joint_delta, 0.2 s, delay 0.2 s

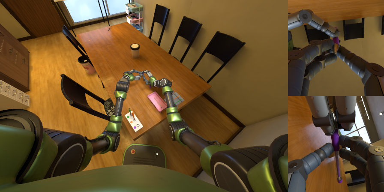R joints -12 22 78 46 -63 -33, 732 67 133, 69 72 10, 18 -30 93, 5, tips 0 -11 145, 12 11 146, -12 10 146. L joints -4 8 104 -2 -28 -111, 708 97 156, 70 -63 -33, 71 67 22, 0, tips 0 9 146, 12 -12 148, -12 -5 145. Torso joints 519. Base. Camera 104 7 741, 54 5 -84, 9 -100 0

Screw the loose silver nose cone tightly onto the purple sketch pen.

R500500500500500500495t500516493i500487495m500489495 L501499496508514485511t500507499i500493499m500492500 B500500500
